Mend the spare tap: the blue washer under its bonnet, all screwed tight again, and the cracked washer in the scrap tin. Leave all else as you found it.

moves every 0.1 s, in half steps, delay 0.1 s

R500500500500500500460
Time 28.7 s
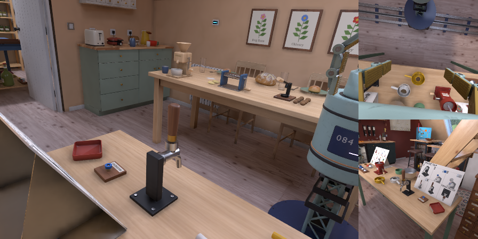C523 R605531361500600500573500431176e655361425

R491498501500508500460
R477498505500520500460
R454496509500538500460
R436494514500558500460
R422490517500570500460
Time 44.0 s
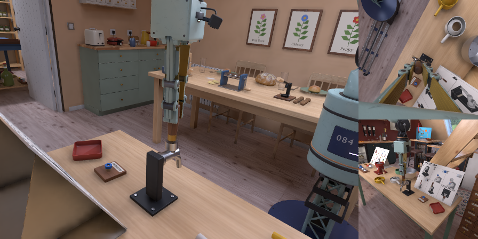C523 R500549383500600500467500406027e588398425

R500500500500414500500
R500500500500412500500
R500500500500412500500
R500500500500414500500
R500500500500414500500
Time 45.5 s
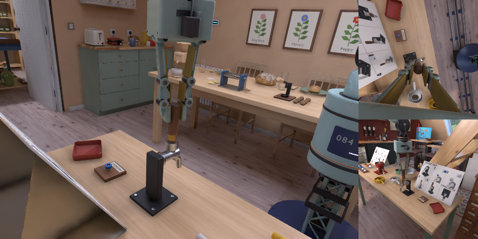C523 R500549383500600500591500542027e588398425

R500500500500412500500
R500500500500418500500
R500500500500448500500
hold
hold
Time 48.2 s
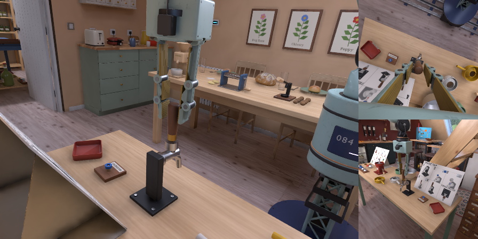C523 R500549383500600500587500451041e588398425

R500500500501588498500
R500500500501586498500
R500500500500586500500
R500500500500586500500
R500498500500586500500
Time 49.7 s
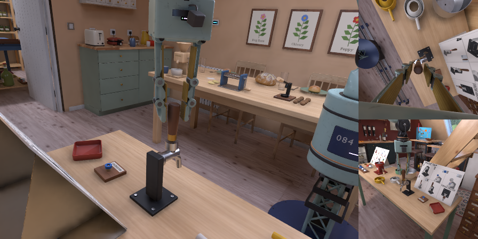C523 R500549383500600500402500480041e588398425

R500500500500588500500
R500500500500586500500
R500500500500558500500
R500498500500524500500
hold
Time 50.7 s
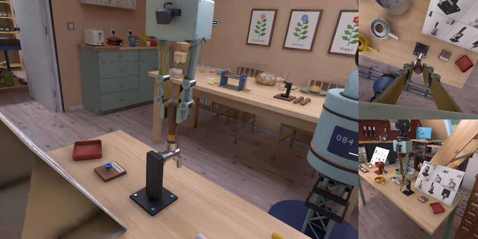C523 R500549383500600500414500551028e588398425

hold
R500500500500496500500
R500500500500470500500
R500500500500438500500
R500500500500420500500
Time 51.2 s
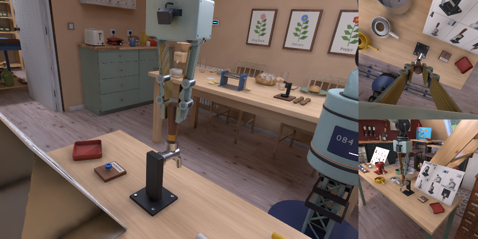C523 R500549383500600500410500544027e588398425

R500500500500414500500
R500500500500414500500
R500500500500414500500
R500500500500414500500
R500500500500414500500
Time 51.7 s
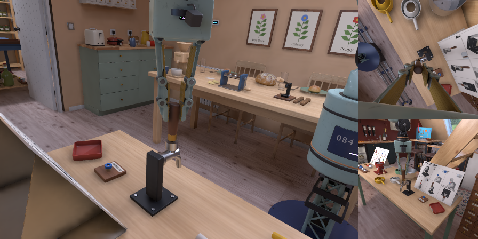C523 R500549383500600500404500471027e588398425

R500500500500412500500
R500500500500412500500
R500500500500414500500
R500500500500414500500
R500500500500414500500
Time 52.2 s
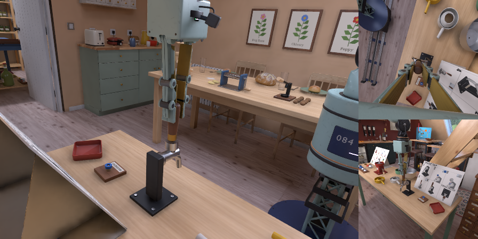C523 R500549383500600500453500412027e588398425

R500500500500414500500
R500500500500414500500
R500500500500412500500
R500500500500412500500
R500500500500414500500
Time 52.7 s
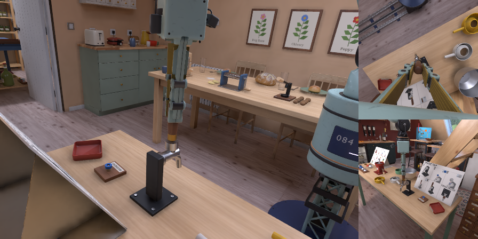C523 R500549383500600500529500404027e588398425

R500500500500414500500
R500500500500414500500
R500500500500414500500
R500500500500414500500
R500500500500412500500
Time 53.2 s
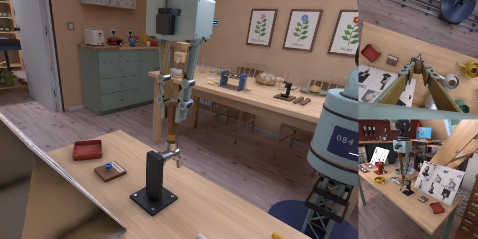C523 R500549383500600500584500446027e588398425

R500500500500412500500
R500500500500414500500
R500500500500414500500
R500500500500414500500
R500500500500414500500
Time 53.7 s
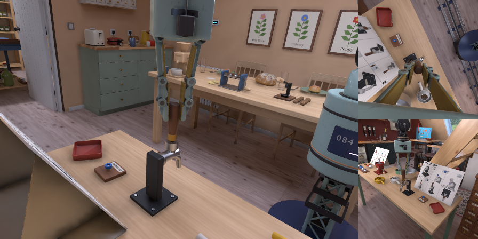C523 R500549383500600500596500528027e588398425

R500500500500414500500
R500500500500412500500
R500500500500412500500
R500500500500414500500
R500500500500428500500
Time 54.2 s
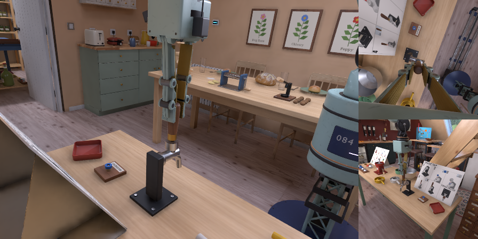C523 R500549383500600500554500584027e588398425

R500500500500458500500
hold
hold
R500500500500500500513
hold
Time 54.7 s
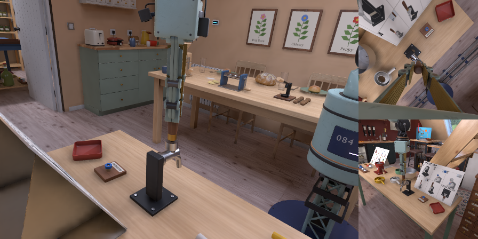C523 R500549383500600500516500599027e588398425

hold
hold
R500500500500502500500
R500500500500528500500
R500500500500560500500
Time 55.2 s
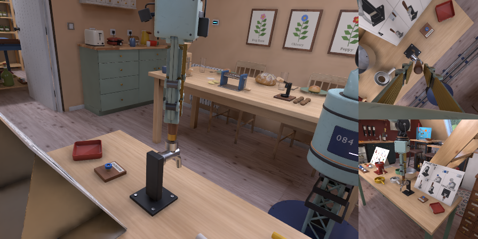C523 R500549383500600500516500599040e588398425

R500500500500580500500
R500500500500584500500
R500500500500582500500
R500500500500582500500
R500500500500584500500
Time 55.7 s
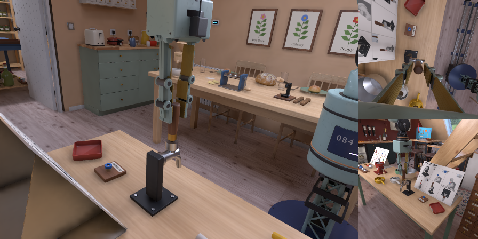C523 R500549383500600500572500569040e588398425

R500500500500584500500
R500500500500582500500
R500500500500582500500
R500500500500584500500
R500500500500584500500
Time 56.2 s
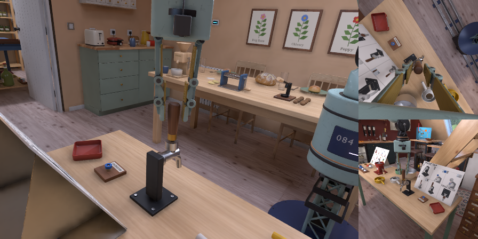C523 R500549383500600500600500501040e588398425

R500500500500584500500
R500500500500582500500
R500500500500582500500
R500500500500582500500
R500500500498584499500
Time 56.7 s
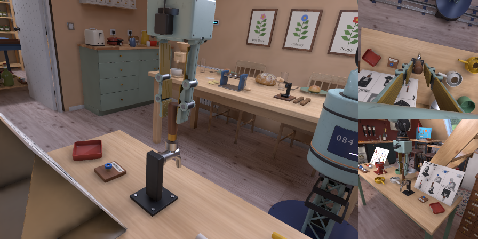C523 R500549383500600500574500432040e588398425

R500500500498584499500
R500500500500584500500
R500500500500582500500
R500500500500582500500
R500500500500582500500
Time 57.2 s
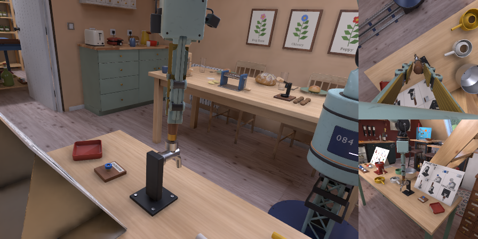C523 R500549383500600500507500400040e588398425

R501500498500584500500
R500500500500584500500
R499500502500584500500
R500500500500582500500
R500500500500582500500
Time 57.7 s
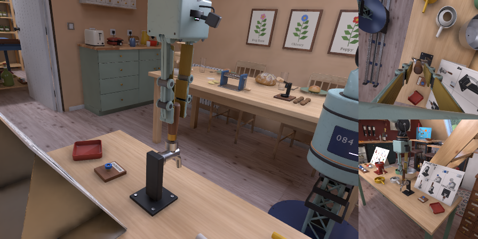C523 R500549383500600500437500422040e588398425

R500500500500584500500
R500500500500584500500
R500500500500582500500
R500500500500582500500
R500500500500584500500
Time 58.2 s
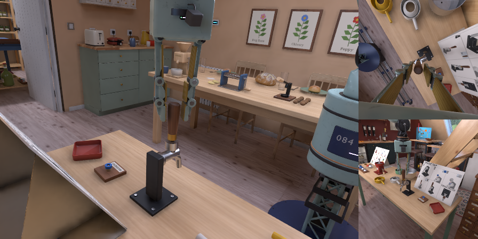C523 R500549383500600500402500479040e588398425

R500500500500572500500
R500500500500540500500
hold
hold
R500500500500498500460
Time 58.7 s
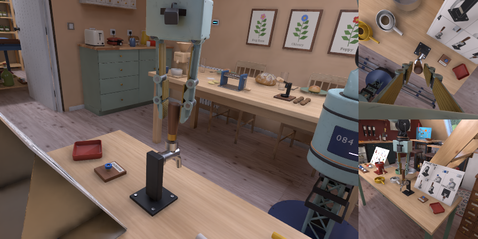C523 R500549383500600500406500534040e588398425

hold
hold
hold
hold
hold
